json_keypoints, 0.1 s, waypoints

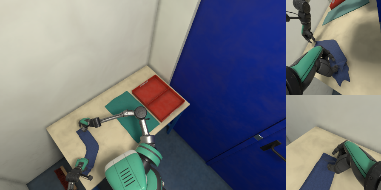R 669 -128 54, 12 36 -92, 97 -23 4, 24, tips 15 19 124, 15 73 125, 7 43 74, -10 40 66, -22 39 59. L 451 75 50, 0 -3 -100, -37 93 -3, 6, tips 16 -32 123, 16 -63 124, 6 -43 71, -10 -40 63, -21 -40 56. Base. Camera 72 154 1481, 21 -50 -84, -85 -52 9
{"right": {"points": [655.1, -172.1, 164.4, 648.1, -123.3, 52.9, 690.8, -133.4, 54.4], "thumb": [14.8, 19.1, 124.3], "index": [15.4, 72.6, 125.0], "middle": [6.5, 43.3, 74.2], "ring": [-10.1, 39.7, 66.1], "little": [-21.5, 39.4, 59.3]}, "left": {"points": [451.0, 77.9, 170.2, 446.7, 87.0, 49.9, 456.3, 62.7, 50.6], "thumb": [15.6, -32.3, 122.6], "index": [16.2, -63.5, 124.0], "middle": [6.3, -43.3, 70.5], "ring": [-9.6, -39.9, 62.5], "little": [-20.7, -39.6, 56.4]}, "base": [0.0, 0.0, 0.000]}

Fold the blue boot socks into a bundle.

{"right": {"points": [628.5, -194.6, 187.2, 617.5, -153.3, 72.6, 663.4, -162.0, 74.7], "thumb": [14.8, 17.1, 124.3], "index": [14.4, 76.6, 125.0], "middle": [6.5, 43.3, 74.3], "ring": [-10.1, 40.7, 66.1], "little": [-20.8, 39.6, 58.4]}, "left": {"points": [463.1, 38.5, 180.2, 454.6, 54.4, 59.7, 472.7, 16.5, 60.8], "thumb": [15.6, -22.3, 124.7], "index": [15.2, -71.5, 126.0], "middle": [6.3, -44.1, 73.2], "ring": [-9.6, -39.9, 64.5], "little": [-20.7, -39.6, 59.4]}, "base": [0.2, 0.1, 0.000]}
